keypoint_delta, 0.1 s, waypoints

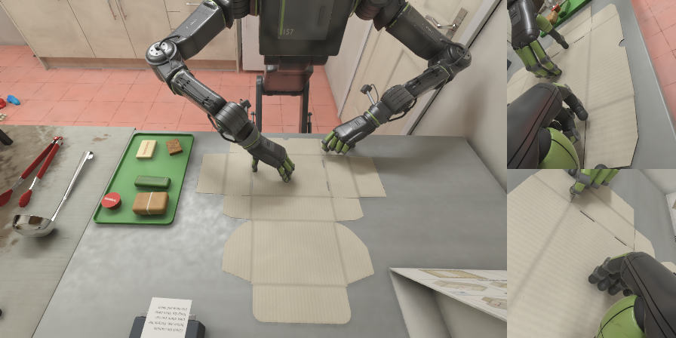R 56 573 464, 0 100 -2, 99 -1 -12, 77, tips 16 0 124, 21 93 125, 4 91 125, -12 93 122, -27 94 107. L 275 582 558, -12 99 -4, 95 13 29, 37, tips 15 -11 112, 15 -82 112, 6 -44 75, -10 -40 66, -21 -39 60. Base. Camera 588, 0 77 63, 100 -1 0

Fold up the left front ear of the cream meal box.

R498516501512499503483501505t499504500i500498500m500501501r500500500l500501500 L495490501497500498506502499t500499499i500500500m500500500r500500500l499500500
